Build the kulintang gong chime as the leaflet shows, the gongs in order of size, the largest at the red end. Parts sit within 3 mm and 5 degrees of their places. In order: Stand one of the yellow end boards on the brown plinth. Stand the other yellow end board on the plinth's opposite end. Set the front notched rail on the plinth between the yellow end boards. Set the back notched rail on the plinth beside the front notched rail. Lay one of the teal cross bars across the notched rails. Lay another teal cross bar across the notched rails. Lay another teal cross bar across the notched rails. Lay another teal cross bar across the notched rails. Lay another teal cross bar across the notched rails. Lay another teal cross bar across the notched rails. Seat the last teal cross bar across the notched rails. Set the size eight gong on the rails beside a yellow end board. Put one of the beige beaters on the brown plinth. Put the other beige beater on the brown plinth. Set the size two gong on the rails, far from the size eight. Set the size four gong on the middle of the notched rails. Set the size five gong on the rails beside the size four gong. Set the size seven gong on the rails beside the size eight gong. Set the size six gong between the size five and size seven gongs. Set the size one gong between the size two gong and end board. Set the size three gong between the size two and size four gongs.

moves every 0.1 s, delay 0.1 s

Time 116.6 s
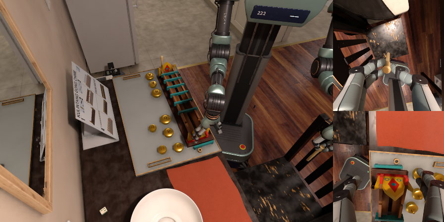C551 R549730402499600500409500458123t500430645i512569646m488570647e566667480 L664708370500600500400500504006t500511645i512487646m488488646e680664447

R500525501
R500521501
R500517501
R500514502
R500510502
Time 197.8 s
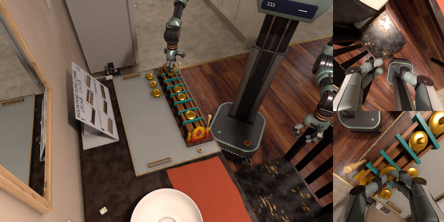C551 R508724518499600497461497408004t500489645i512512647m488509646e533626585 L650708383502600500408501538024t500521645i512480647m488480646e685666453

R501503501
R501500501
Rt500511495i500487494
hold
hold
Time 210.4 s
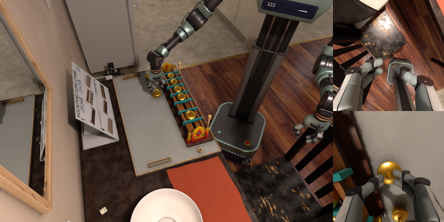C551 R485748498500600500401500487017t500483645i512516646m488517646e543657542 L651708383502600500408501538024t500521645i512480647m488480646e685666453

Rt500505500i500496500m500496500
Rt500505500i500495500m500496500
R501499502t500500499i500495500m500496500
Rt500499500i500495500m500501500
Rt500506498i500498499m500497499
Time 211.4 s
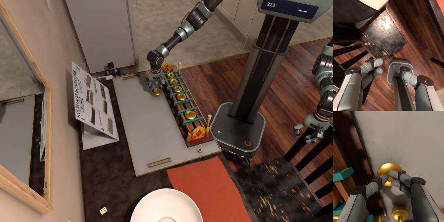C551 R485746498500600500401500487004t500490645i512509646m488513647e543657543 L650708383502600500408501538024t500521645i512480647m488480646e685666453

R516454479500497501500t500512495i500492497m500489496
R526451467500496501500
R532456458500495500500
R535465453500494500500i500494498m500488495
R537479450500493500500
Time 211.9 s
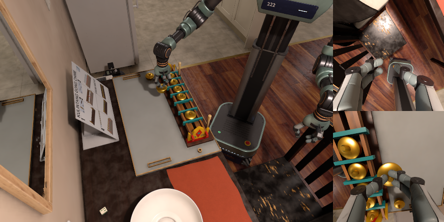C551 R496724483499600499402499480003t500491645i512507645m488514647e544658548 L651708383502600500408502538024t500521645i512480647m488480646e685666453

R537490449500493500500
R536497451500493500500
R537498451500493500500
R538498451500493501500
R537498452500494501500
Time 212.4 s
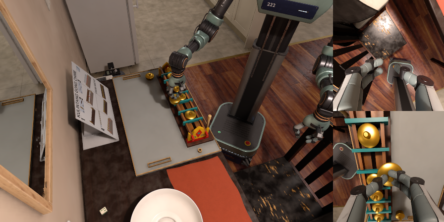C551 R515721456499600500405498467003t500491645i512507646m488513647e557665527 L651708383502600500408501538024t500521645i512480647m488480646e685666453

R536499452499494501500
R536499451499493501500
R534499455499493500500
R530501461500495500500
R521507472500496501500
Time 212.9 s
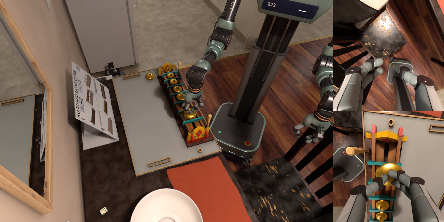C551 R533721431498600499410498457003t500491645i512507646m488513647e571662504 L651708383502600500408501538024t500521645i512480647m488480646e685666453

R514512482
R507511493499499500500
R503508498
hold
hold
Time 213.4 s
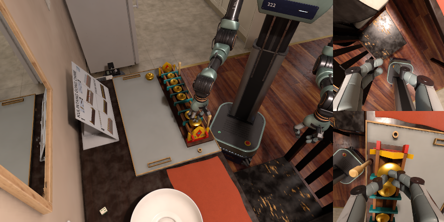C551 R538727424497600499411497454003t500491645i512507646m488513647e574659496 L651708383501600500408501538024t500521645i512480647m488480646e685666453

hold
hold
R500499502
R499499502t500511495i500495498m500487494
hold
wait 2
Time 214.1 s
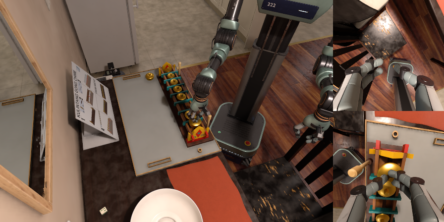C551 R538727424497600498411497454003t500491645i512507646m488513646e574659497 L651708383501600500408501538024t500521645i512480647m488480646e685666453

R502499499
R503499496500500501500
R504500495
R503501495
R502504498
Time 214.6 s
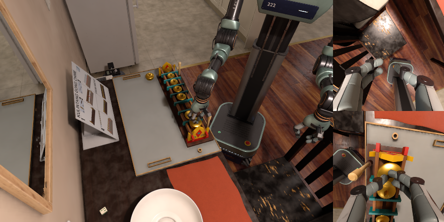C551 R539727422497600499411496454003t500491645i512507646m488513646e574658495 L651708383501600500408501538024t500521645i512480647m488480646e685666453

R502508500
R501510501
R501510501
R500507501500500501500
R500505501
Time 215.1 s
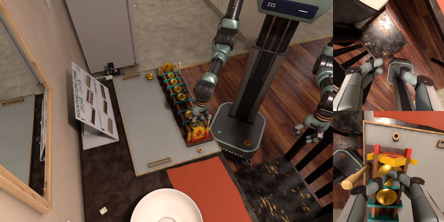C551 R539732422496600499411496454003t500491645i512507646m488513646e574656494 L651708383501600500408501538024t500521645i512480647m488480646e685666453

R500502501500500500500
R501500502
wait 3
Rt500508496i500497499m500490496
R501498501t500503499i500499500m500496499
Rt500499500i500501500m500501500
Rt500498500i500502500m500502500
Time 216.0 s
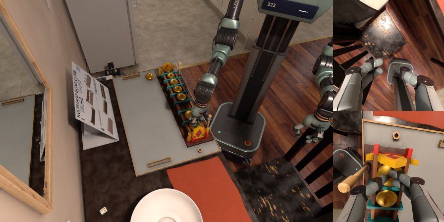C551 R539733421496600499411496454004t500490645i512508646m488514647e574656493 L651708383501600500408501538024t500521645i512480647m488480646e685666453

Rt500497500i500504500m500503500
R500498501t500496500i500505500m500504500
R500495502t500492500i500510501m500506500
R500490502i500510501m500506500
R500486502i500506501m500501500
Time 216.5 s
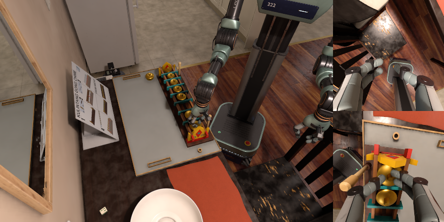C551 R539732422496600499411496454017t500483645i512515646m488520647e574656493 L651708383501600500408501538024t500521645i512480647m488480646e685666453

R500484502m500498500
R497489507500501500500
R492495515500503500500
R484499530500506500500
R476499543500509500500
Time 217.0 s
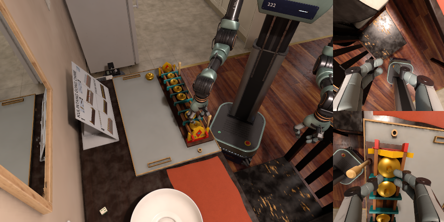C551 R537727426496600499410496457022t500480645i512519647m488519647e574659497 L651708383501600500408501538024t500521645i512480647m488480646e685666453

R471499552500511499500
R470499554500511499500
R469500556501512499500
R469500555501512499500
R469499554500512499500
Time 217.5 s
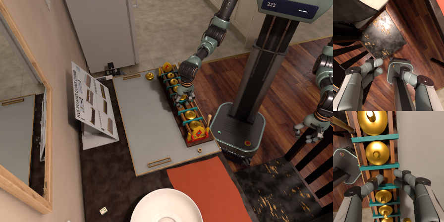C551 R521727453497600500403497476022t500480645i512519647m488519647e566667519 L651708383501600500408501538024t500521645i512480647m488480646e685666453

R469499554500512500500
R469499556500512500500
R470499555500511499500
R470499555500511499500
R469499554500512499500
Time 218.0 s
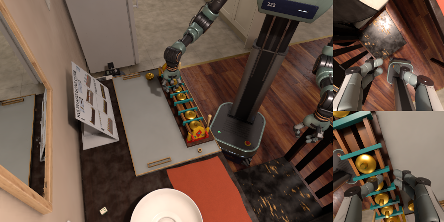C551 R505727481498600501400498496022t500480645i512519647m488519647e551663545 L651708383501600500408501538024t500521645i512480647m488480646e685666453

R470499554500512500500
R470499554500512500500
R471499554500511500500
R471501553499511499500
R470512553499511499500
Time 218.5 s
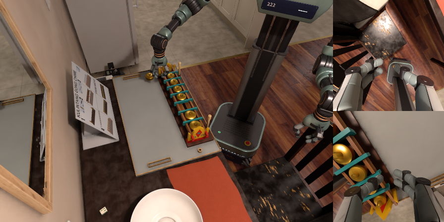C551 R488728510499600501402499518022t500480645i512519647m488519647e538648567 L650708383501600500408501538024t500521645i512480647m488480646e685666453

R470522553500512500500
R473529549500511500500
R478529542500509500500
R486523529500506501500
R492514518500503501500
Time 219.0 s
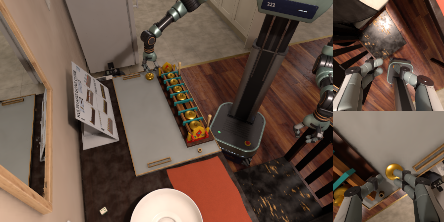C551 R474740535501600500407501536022t500480645i512519647m488519647e535644569 L650708383502600500408501538024t500521645i512480647m488480646e685666453

R497505508
hold
R502499500
hold
hold
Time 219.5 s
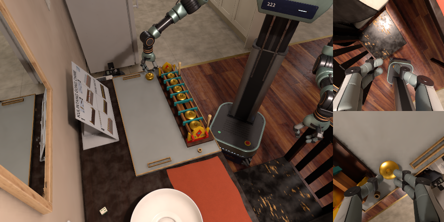C551 R472743538500600500407500538022t500480645i512519647m488519647e536645566 L651708383502600500408501538024t500521645i512480647m488480646e685666453

hold
hold
R501498499
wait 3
R502502501500501500500
R502506501
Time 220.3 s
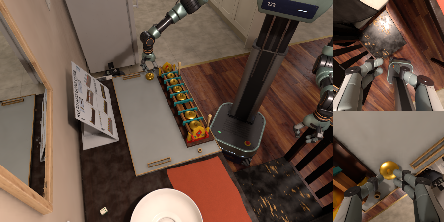C551 R472743537500600500407500538022t500480645i512519647m488519647e536645566 L650708383502600500408501538024t500521645i512480647m488480646e685666453

R502510500
R502511500t500504500i500495500m500495500
R501510500t500505500i500494500
R501508501m500494500
R501504501t500505500i500494500m500494500
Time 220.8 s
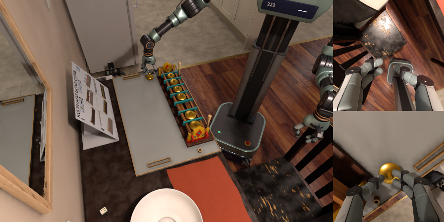C551 R472749537500600500408500538014t500484645i512515647m488515647e536648561 L650708383502600500408501538024t500521645i512480647m488480646e685666453

Rt500505500i500494500m500494500
Rt500505500i500494500m500494500
Rt500501499i500498499m500498499
Rt500505498i500496498m500495498
Rt500510495i500492496m500492496
R502498500t500513494i500490495m500490495
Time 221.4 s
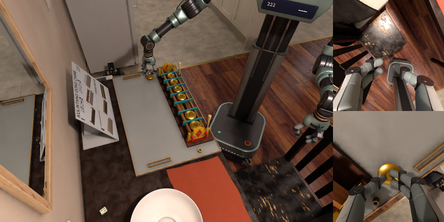C551 R472750537500600500408500538007t500487646i512511647m488511647e536649559 L651708383502600500408501538024t500521645i512480647m488480646e685666453

R502493501i500490496m500491496
R501485500t500512495
R504472494500499501500
R510461486500497501500i500490496
R520455474500493500500
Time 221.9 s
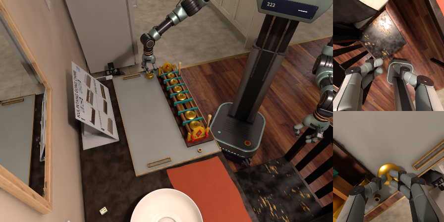C551 R473744536499600500407499538004t500489645i512510646m488509646e536646566 L650708383502600500408501538024t500521645i512480647m488480646e685666453

R528452462500491500500
R533458455500489500500
R535466451500488500500
R536478448500487500500
R537489447500487500500
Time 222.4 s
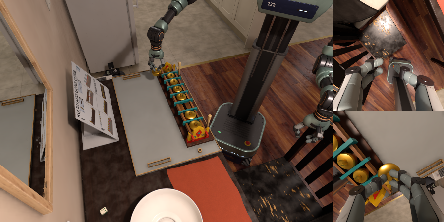C551 R487723517498600501402498522004t500489645i512510646m488509646e533636576 L651708383502600500408501538024t500521645i512480647m488480646e685666453

R537497449500487500500
R537498448500487500500
R536498449500488500500
R536498449500488500500
R537499449500487501500
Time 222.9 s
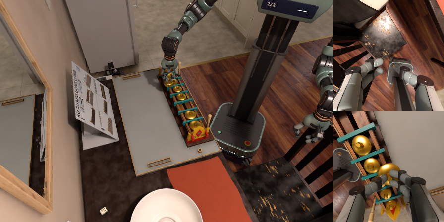C551 R505721489498600501400498499004t500489645i512510646m488509646e546657559 L650708383502600500408502538024t500521645i512480647m488480646e685666453

R537499449500487501500
R535499452499488501500
R532500456499489500500
R525506467500491500500
R517512478500494501500
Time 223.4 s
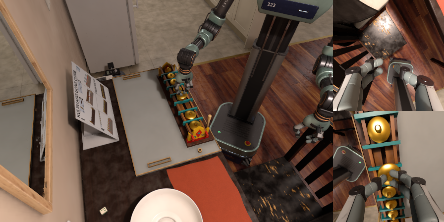C551 R524721463497600499403497476004t500489645i512510646m488509646e563669533 L651708383502600500408501538024t500521645i512480647m488480646e685666453

R509513489
R504510496499499500500
hold
hold
R500499501
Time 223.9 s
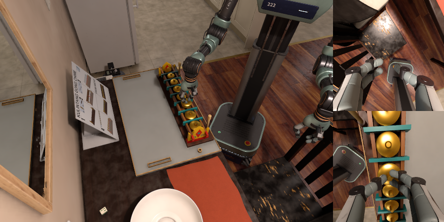C551 R528726457497600499404497471004t500489645i512510646m488509646e569670527 L651708383501600500408501538024t500521645i512480647m488480646e685666453

hold
hold
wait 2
R500499502
hold
hold
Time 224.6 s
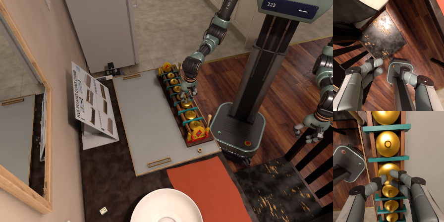C551 R528727457497600499404497471004t500489645i512510646m488509646e569670527 L651708383501600500408501538024t500521645i512480647m488480646e685666453

hold
R500500501
R500503501
R500506500
R500508500
R500509501
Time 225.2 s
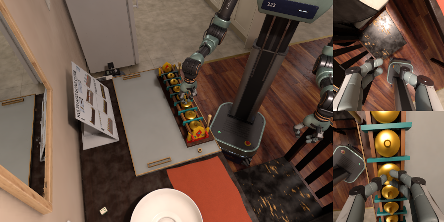C551 R528729457497600499404497471004t500489645i512510646m488509646e569670527 L651708383501600500408501538024t500521645i512480647m488480646e685666453

R501509501
R501508501
R501505501
hold
R500500501
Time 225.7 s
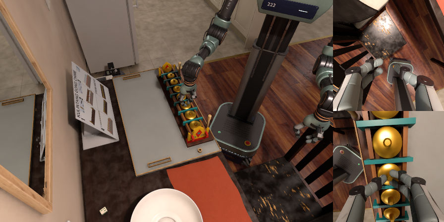C551 R528733457497600499404497471004t500489645i512510646m488509646e569670526 L651708383501600500408501538024t500521645i512480647m488480646e685666453

hold
hold
Rt500509496i500492497m500494498
R501498501t500503499i500497499m500498499
Rt500499500i500501500m500501500
Rt500498500i500502500m500502500
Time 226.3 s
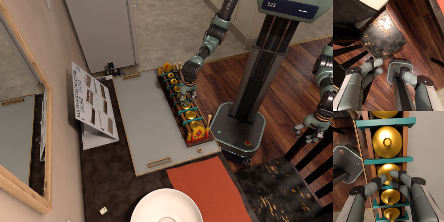C551 R528733457497600499404497471005t500488645i512511647m488510646e569670527 L651708383501600500408501538024t500521645i512480647m488480646e685666453

Rt500497500i500503500m500503500
R500498501t500496500i500504500m500504500
R500493501t500494500i500507500m500508500
R501486501
R502474502i500504500m500505500
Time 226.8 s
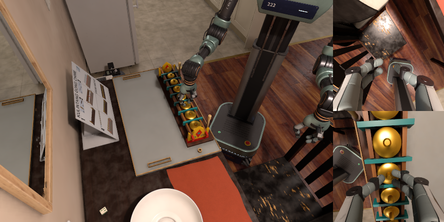C551 R528731457497600499404497471017t500482645i512516647m488516646e569670527 L651708383501600500408501538024t500521645i512480647m488480646e685666453

R504462504t500496500i500504500m500504500
R512455514t500489500i500511500m500511500
R521455526t500486500i500514500m500514500
R531466538
R538480546
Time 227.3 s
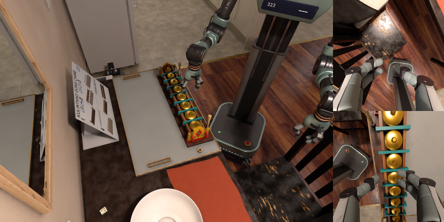C551 R534711464496600498404496471042t500470645i512529647m488529646e569671533 L651708383501600500408501538024t500521645i512480647m488480646e685666453

R542492551501500500500
R541498550
R542500550
R540500549
R538500545
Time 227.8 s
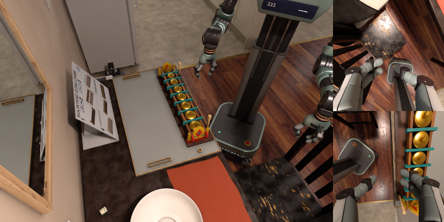C551 R555708490496600499404496471050t500466645i512533647m488533646e582672560 L651708383501600500408501538024t500521645i512480647m488480646e685666453

R532499538
R523499527
R514500517
R506500508
hold
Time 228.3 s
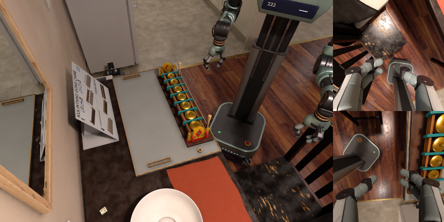C551 R568708505496600499404496471050t500466645i512533647m488533646e597665578 L651708383501600500408501538024t500521645i512480647m488480646e685666453

hold
hold
hold
hold
hold
hold
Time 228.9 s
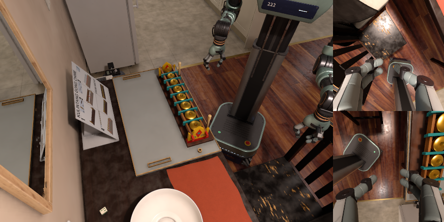C551 R568708505496600499404496471050t500466645i512533647m488533646e598665578 L651708383501600500408501538024t500521645i512480647m488480646e685666453

hold
hold
hold
hold
hold
